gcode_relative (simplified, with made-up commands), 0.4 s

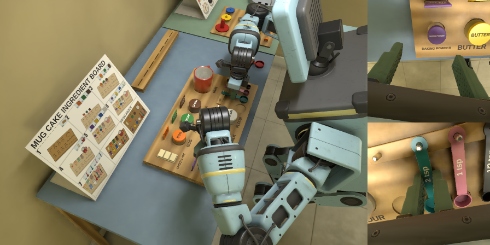R 379 -57 42, 0 0 -100, -1 -100 0, 13. L 367 325 146, 0 0 -100, -28 -96 0, 70. Base. Camera 277 747 941, 22 -54 -81, -93 -37 -1

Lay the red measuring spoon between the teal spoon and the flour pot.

T1 G91 G1 X-0.2 Y-0.9 Z2.4 A0.0 B0.0 C0.0 S25.8
